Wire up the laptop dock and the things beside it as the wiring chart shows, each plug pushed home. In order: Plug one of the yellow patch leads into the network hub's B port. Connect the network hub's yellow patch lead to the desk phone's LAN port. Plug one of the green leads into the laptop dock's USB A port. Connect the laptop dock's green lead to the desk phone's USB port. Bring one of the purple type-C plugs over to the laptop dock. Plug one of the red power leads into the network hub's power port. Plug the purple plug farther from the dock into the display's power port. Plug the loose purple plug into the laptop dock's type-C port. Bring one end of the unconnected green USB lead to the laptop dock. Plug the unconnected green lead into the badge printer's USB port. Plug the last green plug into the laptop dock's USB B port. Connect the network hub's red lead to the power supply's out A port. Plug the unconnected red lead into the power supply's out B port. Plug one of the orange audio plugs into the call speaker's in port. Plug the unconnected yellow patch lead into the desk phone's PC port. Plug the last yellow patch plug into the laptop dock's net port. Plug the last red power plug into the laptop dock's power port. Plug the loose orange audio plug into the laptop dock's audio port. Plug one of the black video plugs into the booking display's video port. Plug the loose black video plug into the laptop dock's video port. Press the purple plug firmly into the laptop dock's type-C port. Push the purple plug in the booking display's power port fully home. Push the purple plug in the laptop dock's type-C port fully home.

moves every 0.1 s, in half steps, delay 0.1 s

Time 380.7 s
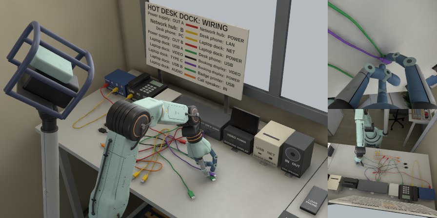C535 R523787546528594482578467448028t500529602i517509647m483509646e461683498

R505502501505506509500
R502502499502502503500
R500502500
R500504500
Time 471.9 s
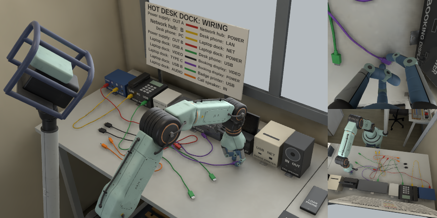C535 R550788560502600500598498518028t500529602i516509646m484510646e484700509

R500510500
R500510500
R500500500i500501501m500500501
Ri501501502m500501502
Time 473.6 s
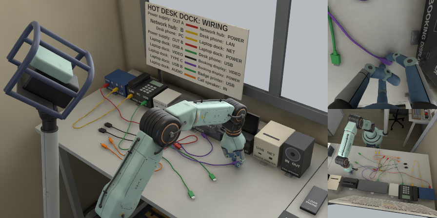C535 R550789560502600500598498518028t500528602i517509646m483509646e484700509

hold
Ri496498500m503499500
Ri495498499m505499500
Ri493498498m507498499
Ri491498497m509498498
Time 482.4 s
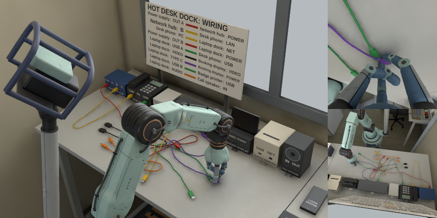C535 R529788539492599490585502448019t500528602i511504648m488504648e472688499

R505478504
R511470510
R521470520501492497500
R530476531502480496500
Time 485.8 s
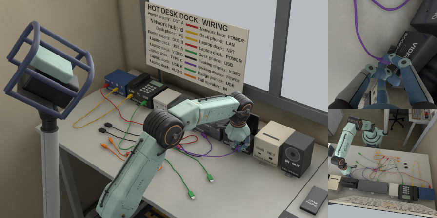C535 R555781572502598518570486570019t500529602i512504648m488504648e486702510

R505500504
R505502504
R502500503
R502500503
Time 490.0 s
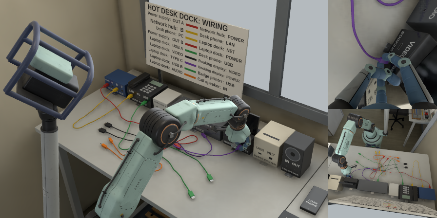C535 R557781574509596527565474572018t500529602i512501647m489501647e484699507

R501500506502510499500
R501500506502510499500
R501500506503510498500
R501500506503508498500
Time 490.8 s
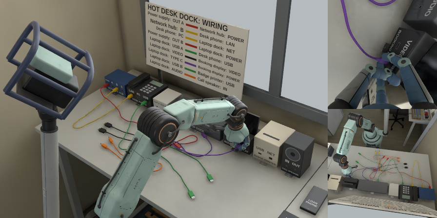C535 R556781574512595528570472566018t500529602i512501647m488500647e483698507

hold
hold
R503502505500502500500
hold
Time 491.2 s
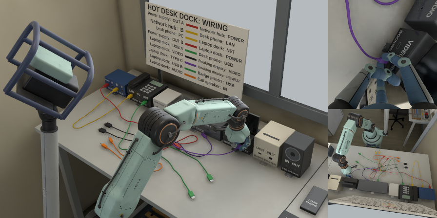C535 R557781574511595528567472568018t500528602i512500647m489500647e483698507

hold
hold
R506500503502496499500
R506500503502492499500
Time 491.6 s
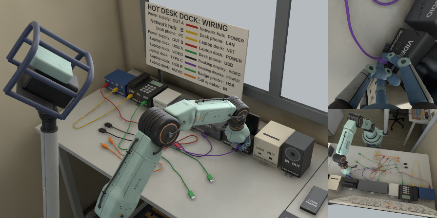C535 R556781574511595528568472568018t500528602i512500647m489500647e483698507

R505502501500492500500
R507502500500492500500
R506500503502498499500
R503500505501506497500
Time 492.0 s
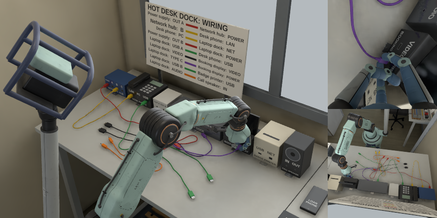C535 R557782574509595529564472572018t500529602i512500647m489500647e484699507

R501500506499510498500
R501500506500510500500
R501502506502510499500
R501502506502510499500
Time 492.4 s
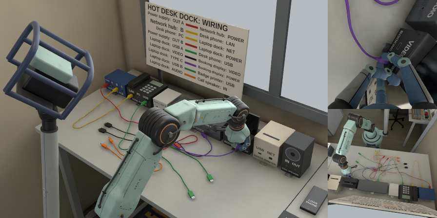C535 R557782574511595528568472568018t500528602i512500647m489500647e483698507

R505500504500502500500
R506500503500492500500
R508502502502490499500
R506502503502492499500
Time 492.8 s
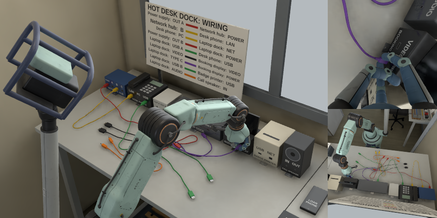C535 R557782574511595528568472567018t500529602i512500647m489500647e483698507

hold
R505500504499502498500
hold
hold
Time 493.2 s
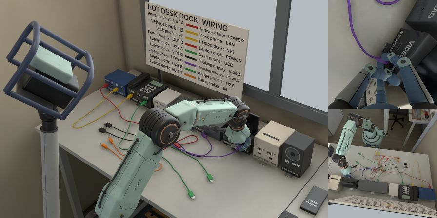C535 R557782574510595528567472569018t500528602i512500647m489500647e483699507

hold
hold
R506500503502496499500
R506500503502492499500
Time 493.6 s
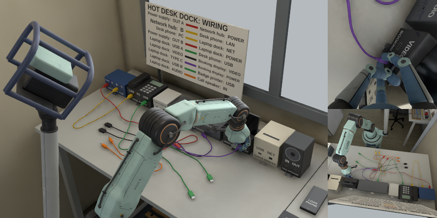C535 R557782574511595528566472569018t500528602i512500647m489500647e483699507

R506500503500492500500
R508500502500494500500
R506500503502500499500
R503500505502506499500
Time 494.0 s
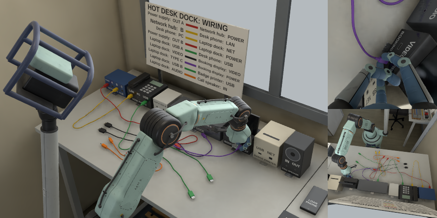C535 R557782574509595529563472573018t500529602i512499647m489499647e484699507

R501500506502510499500
R501500506500510500500
R501500506500510500500
R503500505502510499500
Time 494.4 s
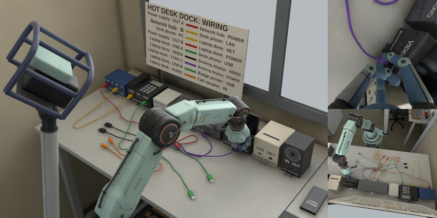C535 R557782575511595528568472568018t500528602i512499647m489499647e483699507

R505500504501502497500
R506500503499494498500
R506500503500490500500
R506500503502490499500
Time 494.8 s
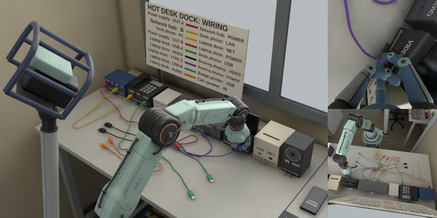C535 R557782574511595528567472568018t500529602i512499647m489499647e483698507

R505500504502496499500
R505500504500502500500
hold
hold
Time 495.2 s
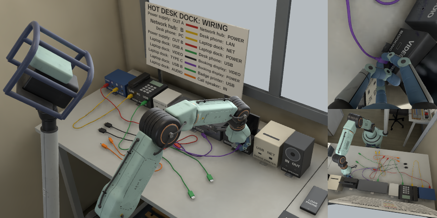C535 R557782574510595528566472570018t500528602i512499647m489499647e484699507

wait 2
R501502502
R499502498
R498500497
R498498497
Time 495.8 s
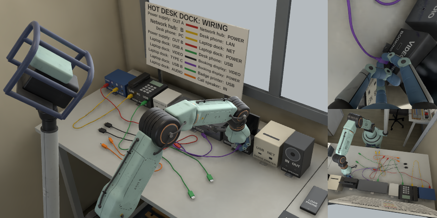C535 R557782574510595528566472570018t500529602i512500647m489500647e483698507

hold
hold
hold
Ri506503500m492504500
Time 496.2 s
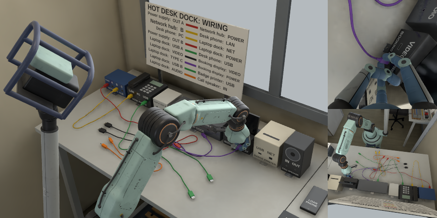C535 R556782574510595529566472570018t500528602i512502648m489502647e483698506

Ri510506500m489507499
Ri512507500m489506499
Ri508505501m492504500
R499502498i499502500m500501501
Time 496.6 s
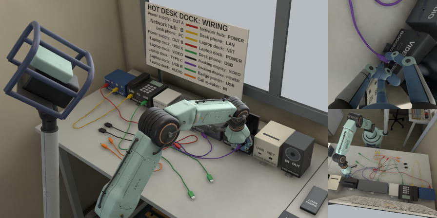C535 R556782574510595529566472570031t500528602i520507647m480507646e483698506

Ri495500499m504501500
Ri495500499m505501500
Ri497500499
Rm502500500
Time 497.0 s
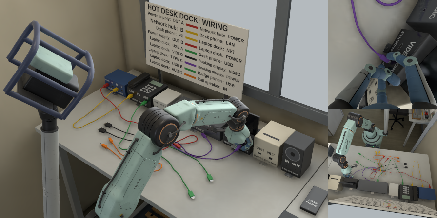C535 R556782574510595529566472570030t500529602i518509647m481509647e483698506

hold
Ri499501500m501500500
hold
R500500500500502500500
R493502500500514500500
R484504500500524500500
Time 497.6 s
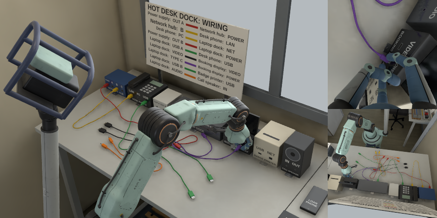C535 R556782574510595528566472569029t500529602i517510647m483509647e483698506

R487506501500522500500
R495508503500516500500
R499508503500508500500
R501508502
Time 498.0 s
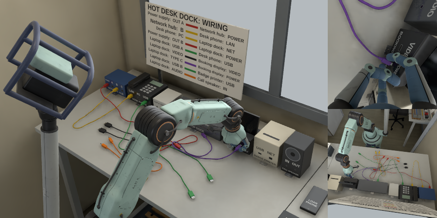C535 R554783574515595526576472558028t500528602i517510647m483509647e480696506

R500504500
hold
hold
hold
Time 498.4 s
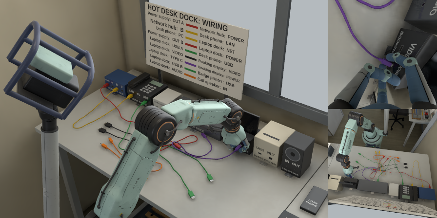C535 R554784574515595526577472557028t500528602i517510647m483509647e480696506

hold
R500502500
R499502498
hold
R500500500
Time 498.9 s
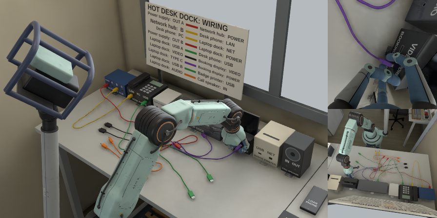C535 R554784574515595526577472557028t500529602i517510647m483509647e480696506

hold
hold
Ri492495500m508496500
hold
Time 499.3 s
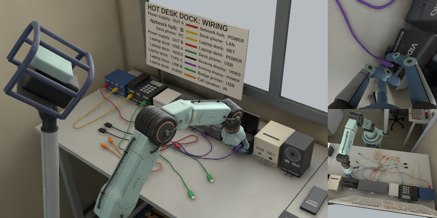C535 R554784574515595526577472557028t500528602i516510647m483509647e480696506

hold
Ri493496498m508496498
Ri489494496m512494496
Ri486493494m515493493
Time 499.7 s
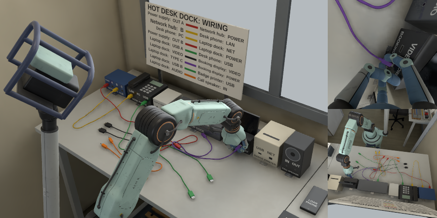C535 R554784574515595526577472557022t500529602i513507648m487506649e480696506

Ri483493492m518493491
Ri480495490m520496489
Ri478498489m522499488
hold
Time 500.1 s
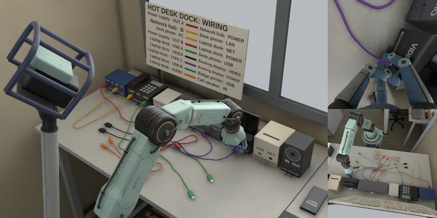C535 R554785574515595526577472557019t500528602i512502648m489502648e480696506

hold
hold
R499498498494496501500
R500496496488492503500
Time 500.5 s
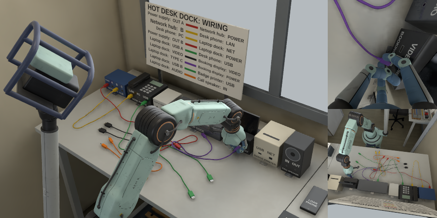C535 R554784574515595526577472558019t500528602i512502648m489503647e480696506

R502496496486488504500
R503494498484486505500
R503496498484486505500
R504496500484488505500
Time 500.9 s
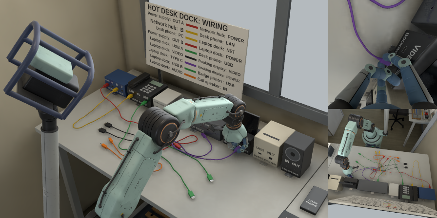C535 R554783573510598516572482567019t500529602i512503648m489503647e483699509

R503496501488490503500
R503496501491492501500
R503498501494496501500
hold
